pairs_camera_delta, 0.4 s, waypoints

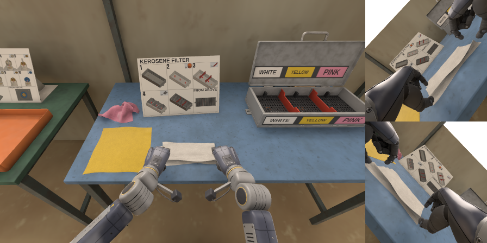R 134 149 653, -1 25 97, -29 -93 24, 18, tips 15 24 124, 15 69 125, 7 44 74, -10 40 66, -22 39 59. L -73 153 656, -1 25 97, -32 92 -24, 18, tips 15 -24 124, 15 -70 125, 6 -44 74, -10 -40 66, -22 -39 59. Base. Head 0 45. Camera 616, 0 -71 -71

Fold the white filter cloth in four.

R: position x=+11 y=-21 z=-20 rotation rx=-5.3 ry=-3.3 rz=-6.0 grip=+1 thumb thumb_x=+0 thumb_y=+0 thumb_z=+0 index index_x=+0 index_y=+0 index_z=+0 middle middle_x=+0 middle_y=+1 middle_z=-1 ring ring_x=-1 ring_y=-1 ring_z=-1 little little_x=+0 little_y=+0 little_z=+0 | L: position x=-15 y=-18 z=-25 rotation rx=-4.1 ry=+1.5 rz=+3.1 grip=+1 thumb thumb_x=+0 thumb_y=+1 thumb_z=+0 index index_x=+0 index_y=+0 index_z=+0 middle middle_x=+0 middle_y=+0 middle_z=+0 ring ring_x=+0 ring_y=+0 ring_z=+0 little little_x=+0 little_y=+0 little_z=+0 | base forward=+0 left=+0 turn_left=+0.0
